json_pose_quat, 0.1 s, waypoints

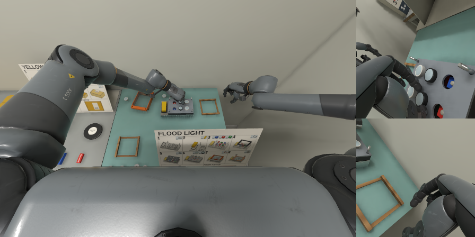R 552 -303 127, 1 -1 -100, 91 41 0, 22, tips 17 20 123, 26 73 125, 6 44 75, -13 40 66. L 571 -14 71, 25 -25 -94, 49 87 -10, 14, tips 17 -25 123, 25 -67 125, 6 -45 64, -14 -43 56. Base. Head 0 62. Camera 114 0 688, 47 0 -88, 0 -100 0
{"right": {"position": [0.552, -0.303, 0.127], "rotation": [0.007, 0.544, 0.839, -0.003], "gripper": 0.022, "thumb": [0.017, 0.020, 0.123], "index": [0.026, 0.073, 0.125], "middle": [0.006, 0.044, 0.075], "ring": [-0.013, 0.040, 0.066]}, "left": {"position": [0.571, -0.014, 0.071], "rotation": [0.152, 0.241, 0.954, -0.092], "gripper": 0.014, "thumb": [0.017, -0.025, 0.123], "index": [0.025, -0.067, 0.125], "middle": [0.006, -0.045, 0.064], "ring": [-0.014, -0.043, 0.056]}, "base": [0.000, 0.000, 0.000], "head": [-0.001, 1.080]}

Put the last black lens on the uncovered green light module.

{"right": {"position": [0.553, -0.303, 0.127], "rotation": [0.006, 0.540, 0.842, -0.005], "gripper": 0.021, "index": [0.026, 0.074, 0.125], "middle": [0.006, 0.044, 0.073], "ring": [-0.013, 0.041, 0.066]}, "left": {"position": [0.571, -0.014, 0.074], "rotation": [0.149, 0.240, 0.954, -0.097], "gripper": 0.016, "thumb": [0.018, -0.022, 0.124], "index": [0.025, -0.069, 0.125], "ring": [-0.013, -0.042, 0.056]}, "head": [-0.002, 1.079]}
